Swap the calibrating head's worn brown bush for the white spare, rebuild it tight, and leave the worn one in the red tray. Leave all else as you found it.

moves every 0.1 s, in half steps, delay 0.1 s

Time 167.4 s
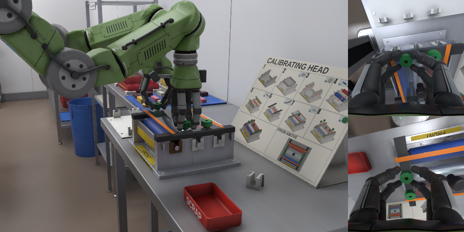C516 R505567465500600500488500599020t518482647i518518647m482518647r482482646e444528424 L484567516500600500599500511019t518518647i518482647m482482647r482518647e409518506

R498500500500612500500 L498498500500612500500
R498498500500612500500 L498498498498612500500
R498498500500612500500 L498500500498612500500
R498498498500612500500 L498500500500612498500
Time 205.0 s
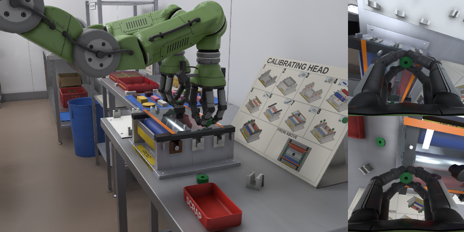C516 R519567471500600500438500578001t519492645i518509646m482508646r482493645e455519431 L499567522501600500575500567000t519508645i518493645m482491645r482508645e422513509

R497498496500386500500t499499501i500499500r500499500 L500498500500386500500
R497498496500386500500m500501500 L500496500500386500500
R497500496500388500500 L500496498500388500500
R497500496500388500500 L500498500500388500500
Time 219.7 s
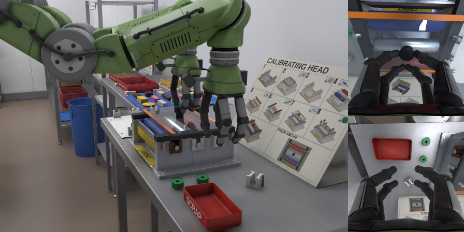C516 R524562427500600501462499593037t518473647i518527646m482526646r482473647e449518416 L506564495500600500462500593026t518522646i518480646m482494646r482505647e430517500

hold
R498498502 L498500502i500543473r500457465
Lt500469484
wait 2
L496486501
L496472501e504480499
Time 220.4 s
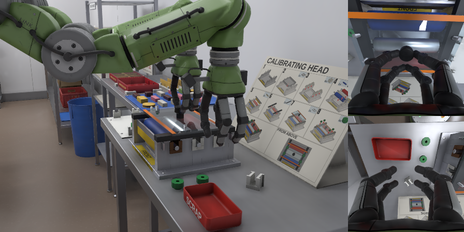C516 R524562427500600501462499593037t518473647i518527646m482526646r482473647e449518416 L506564495500600500462500593023t518520645i518481646m482495646r482504646e430517500

R496498501 L498462500
L495460505
L482462525
L466468551
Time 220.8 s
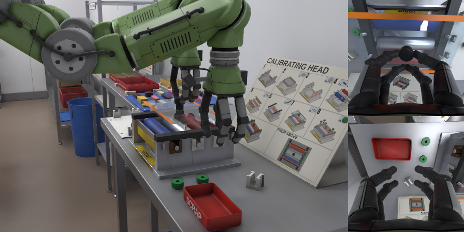C516 R524562427500600501462499593037t518473647i518527646m482526646r482473647e449518416 L505557496500600500462500593023t518520645i518481646m482495646r482503646e430514500

L451482580
L440492600
L434498607
L432500609
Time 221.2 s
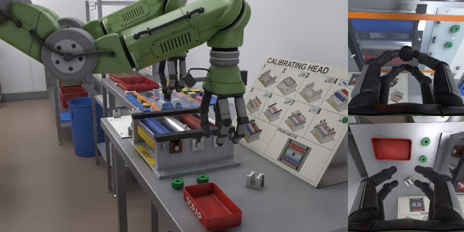C516 R524562427500600501462499593037t518473647i518527646m482526646r482473647e449518416 L495553514501600500462501593023t518520645i518481646m482495646r482504646e422514506

L434498607
L434498607
L434498607
L434500607
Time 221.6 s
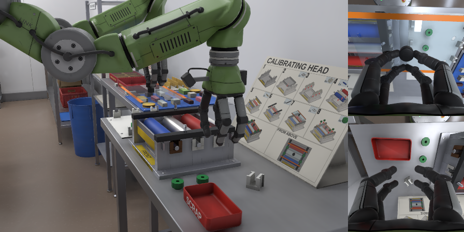C516 R523562427500600501462499593037t518473647i518527646m482526646r482473647e449518416 L480554538501600499462501593023t518520645i518481646m482495646r482504646e412514512

L433500605
L435504601
L447532580
L465562555
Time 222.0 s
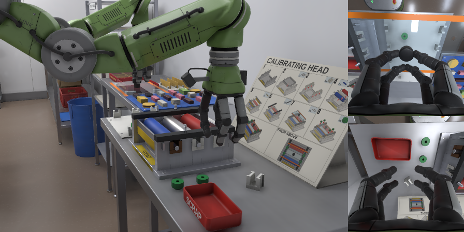C516 R523562427500600501462499593037t518473647i518527646m482526646r482473647e449518416 L467555560501600499462501593023t518520645i518481646m482495646r482504646e407513516

L483586527e492530501
Re502498500 L493594507e491534495
L497576496
L497548496
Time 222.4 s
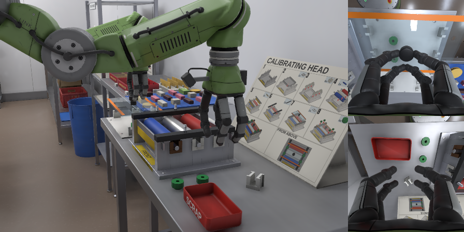C516 R524562427500600501462500593037t518473647i518527646m482526646r482473647e449518416 L464574565499600499462501593023t518520645i518481646m482495646r482504646e405520517

L498528498
L498520498
L498512498
L498508498t500477490i500535482m500534477r500466476
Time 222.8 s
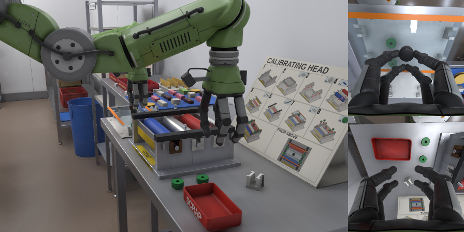C516 R523562427500600501462500593037t518473647i518527646m482526646r482473647e449518416 L464580565500600500462500593023t518520645i518481646m482495646r482504646e404523517

L498504498t500492497i500513496m500513494r500487494
Lt500501500i500500501m500499500r500501500
Lt500501500i500499500
L498500500t500501500i500498500m500499500r500501500
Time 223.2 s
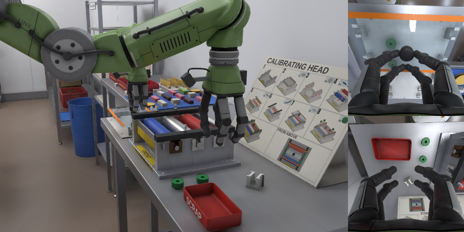C516 R523562427500600501462500593037t518473647i518527646m482526646r482473647e449518416 L464581565500600500462500593027t518523646i518480647m482493647r482505647e404524517

Lt500501499i500498499m500499499r500501499
Lt500505500i500495500m500494500r500506500
Lt500511501i500489500m500484500r500516500
Lt500508501i500491500m500482500r500520500
Lt500503500i500496500m500486500r500516500
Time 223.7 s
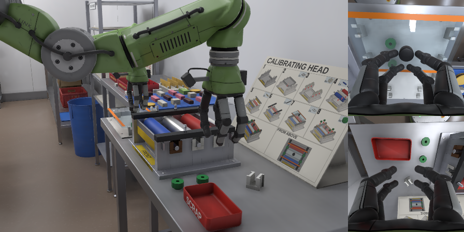C516 R523562427500600501462500593037t518473647i518527646m482526646r482473647e449518416 L464581565500600500462500593038t518528646i518474646m482486646r482512647e404524517

Lt500498500i500502500
Lt500497500
Lt500496500
R495498515 L500486498i500502500r500499500
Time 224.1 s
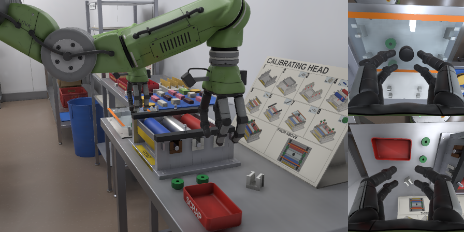C516 R523562427500600501462500593037t518473647i518527646m482526646r482473647e449518416 L464581565500600500462500593043t518530646i518471646m482473646r482527647e404524517

R487496541 L500462498t500496499i500507499m500508498r500492498
R478494571 L500438498t500499500i500501500m500501500r500499500
R471492601 L499416496r500501500
R466492618500500500500 L509416482
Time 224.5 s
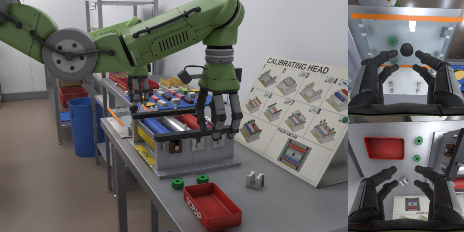C516 R521561436500600500462500593037t518473647i518527646m482526646r482473647e448518418 L464574565500600500462500593035t518526646i518475646m482476646r482523646e404522517

R464492620 L523436459
R468502607 L537462435m500499500
R476518583 L550482414
R485534551 L556496403
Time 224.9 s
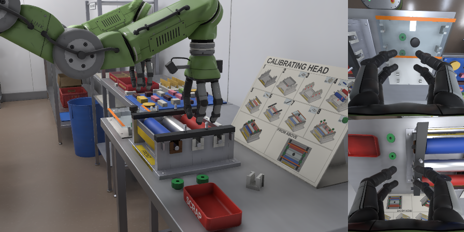C516 R514561461500600499462501593037t518473647i518527646m482526646r482473647e449519425 L469560557500600500462500593038t518527646i518473646m482474646r482526646e406516515

R494546521 L559498398
R498546502 L559498398
R497536496 L555500399
R497522496t500505500i500495500m500495500r500505500 L549508410
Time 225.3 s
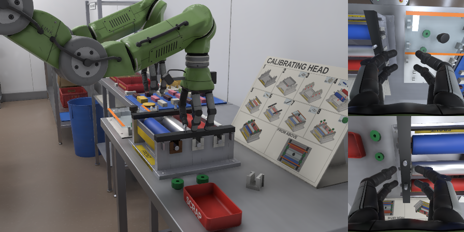C516 R512570468500600500462500593037t518473647i518527646m482526646r482473647e449523427 L482559535499600501462499593038t518527646i518473646m482473646r482526646e412517511

R498514498500500500500 L538522430
Rt500505500r500505500 L523536457e512508490
R498502500t500505500i500495500m500495500r500505500e502496500 L509548482e501514496
Rt500505500i500495500m500496500r500505500 L499548496
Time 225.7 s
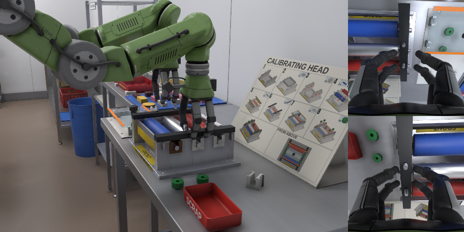C516 R512574468500600500462500593028t518478647i518522646m482522646r482478647e448524427 L491564520499600501462499593038t518527646i518473646m482473646r482526646e417519508

Rt500505500m500496500r500505500 L496536501
R498498498t500499500i500495500m500495500r500505500 L498522502t500496500i500504500m500504500r500495500
Rt500505498i500493498m500493498r500507498 L498514500
Rt500516493i500478490m500478490r500522490 L498506500t500496500m500504500
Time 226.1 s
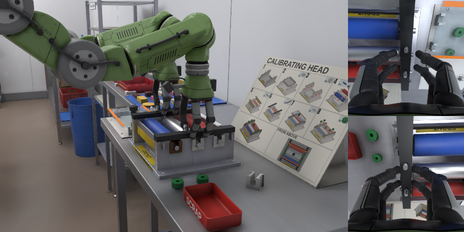C516 R512574468500600500462500593022t518482647i518519647m482519647r482482647e448524427 L491572519500600500462500593036t518526646i518474646m482474646r482526646e416522508

Rt500526487i500466481m500466481r500535480 Lt500496500i500504500m500504500r500495500
Rt500528485i500463478m500463478r500538477 Lt500496500i500504500m500504500r500495500
Rt500527486i500464479m500464479r500537478 Lt500496500m500504500
Lt500496500i500504500m500504500r500495500
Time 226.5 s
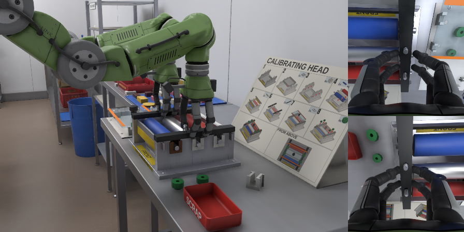C516 R512574468500600500462500593017t519484646i518517646m482517646r482483646e448524427 L491573519500600500462500593026t518521646i518479646m482479646r482519646e416522508

Rr500536479 Lt500496500i500504500m500499500r500500501
Lt500501500i500500501m500501500r500499500
Lt500491496i500514494m500516494r500484493
Lt500480491i500529486m500530486r500470485
R498490500 L498492498t500473486i500538478m500538478r500462477
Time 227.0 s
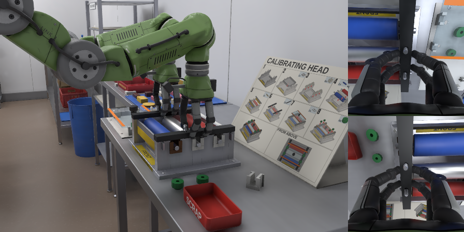C516 R512574468500600500462500593017t519484646i518517646m482517646r482484646e448524427 L491573519500600500462500593019t518517646i518482646m482482646r482517646e416522508

R498478500 L498478498m500537479
R498470498 L498470498
R498466498 L498466500
R498464498 L498464500t500476487
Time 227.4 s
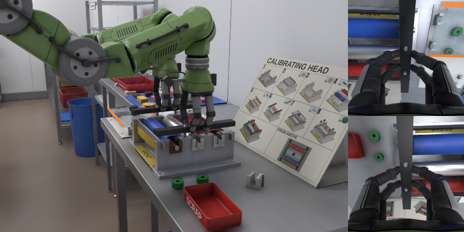C516 R512569468500600500462500593017t519484646i518517646m482517646r482484646e448523427 L491569519500600500462500593017t518516645i518482646m482482646r482516646e416521508

R498464500 L500462500
R508464488 L500464512500516502500
R527464467 L501466538500544500500
R551474442 L504474570500562500500
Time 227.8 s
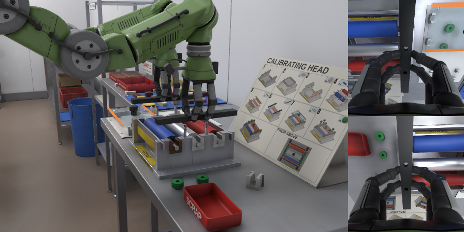C516 R514561466500600500462500593017t519484646i518517646m482517646r482484646e450519427 L491561522500600500471500596017t518516645i518482646m482482646r482516646e417517508

R569488421 L507486596500568500500
R579496409 L510496614500568500500
R581498406 L511498618500568500500
R583498404 L509498618502568500500
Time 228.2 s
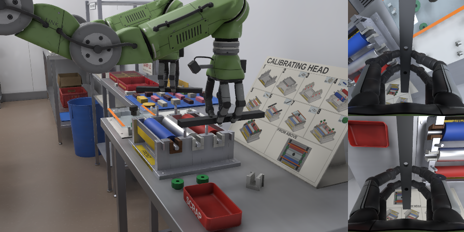C516 R530559449499600500462499593017t519484646i518517646m482517646r482484646e458516424 L493559544499600499522501598017t518516645i518482646m482482646r482516646e422512515

R581498405 L506496617502568498500
R579496405 L506500613502568498500
R579496405 L505508607502568498500
R575506410 L504534582502568500500
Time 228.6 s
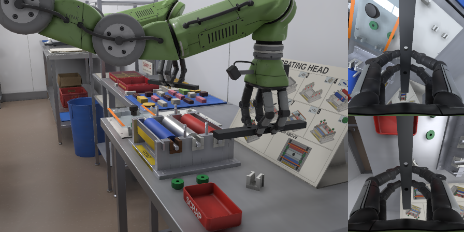C516 R548559428499600500462499593017t519484646i518517646m482517646r482484646e471511419 L495560569499600499568501574017t518516645i518482646m482482646r482516646e429505528

R565520421 L502570546502570498500
R545550445 L499596518502554498500
R520588474 L496604503504524497500
R503610493 L498594498
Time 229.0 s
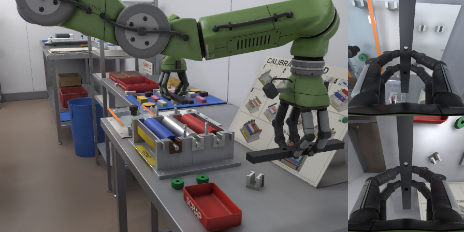C516 R561568413498600500462499593017t519484646i518517646m482517646r482484646e484507413 L496576579498600499592502538017t518516645i518482646m482482646r482516646e433505535

R496612501e506512501 L497578496502500498500
R496592503 L498556498
R496564503 L498538498
R496538503 L498522498
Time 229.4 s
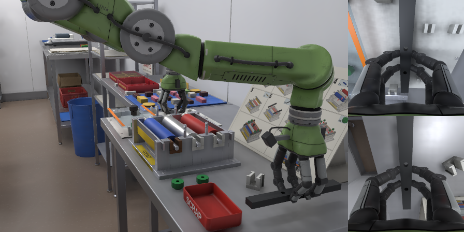C516 R561590413499600500462500593017t519484646i518517646m482517646r482484646e486510412 L496592579499600500593501537017t518516645i518482646m482482646r482516646e435509536

R496526503 L497512496
R496516501 L497506496t500487495i500520492m500520492r500480492
R496510501 Lt500501500i500501500m500501500r500499500
R496504501t500514495i500480492m500480492r500520492 Li500499500m500499500r500501500
